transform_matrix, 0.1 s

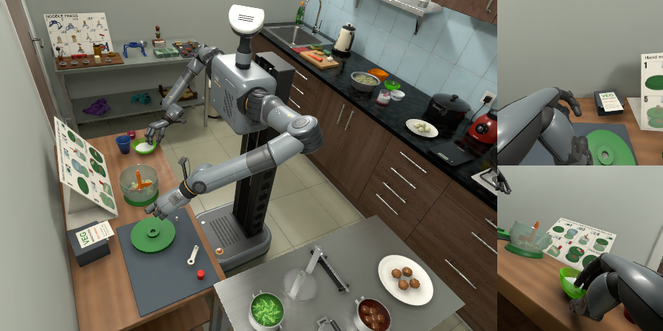R 359 -302 833, 46 42 -78, 82 13 55, 19, tips 17 29 124, 25 66 125, 6 64 125, -13 40 67. L 516 302 1026, 18 -45 -88, -93 -36 0, 21, tips 17 -20 107, 26 -72 109, 6 -44 75, -13 -40 66. Base. Camera 697 1022 1892, -45 -60 -66, -86 50 12
right matrix: -0.338 0.821 0.460 0.359 0.897 0.134 0.421 -0.302 0.284 0.555 -0.782 0.833; gripper: 0.019; thumb: 0.017 0.029 0.124; index: 0.025 0.066 0.125; middle: 0.006 0.064 0.125; ring: -0.013 0.040 0.067
left matrix: 0.315 -0.932 0.176 0.516 -0.818 -0.361 -0.448 0.302 0.482 -0.003 -0.876 1.026; gripper: 0.021; thumb: 0.017 -0.020 0.107; index: 0.026 -0.072 0.109; middle: 0.006 -0.044 0.075; ring: -0.013 -0.040 0.066
base: 0.000 0.000 0.000

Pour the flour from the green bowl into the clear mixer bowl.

right gripper: 0.010; thumb: 0.017 0.034 0.124; index: 0.025 0.061 0.125; middle: 0.006 0.058 0.125
left matrix: 0.316 -0.932 0.175 0.516 -0.818 -0.361 -0.448 0.302 0.482 -0.002 -0.876 1.026; thumb: 0.017 -0.021 0.108; index: 0.026 -0.072 0.108; ring: -0.013 -0.041 0.066
